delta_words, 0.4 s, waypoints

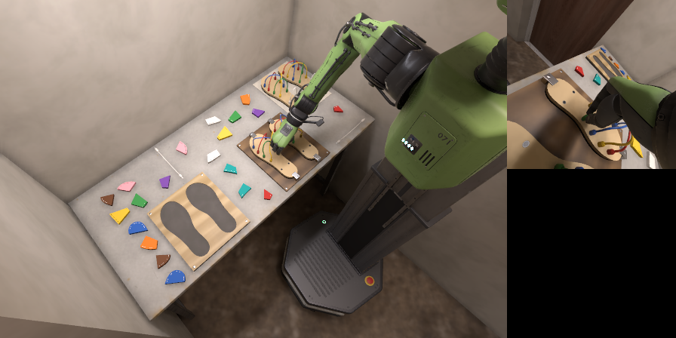R 113 1050 676, -15 99 5, -63 -6 -77, 0, tips 13 41 125, 17 55 126, 6 44 66, -10 42 59. Base. Camera 1105, 1 87 49, 100 -1 0

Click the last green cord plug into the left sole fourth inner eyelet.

R right 4 down 3 away 4 tipaway 0t502509497i501490497m500500500r500500499 B500500500
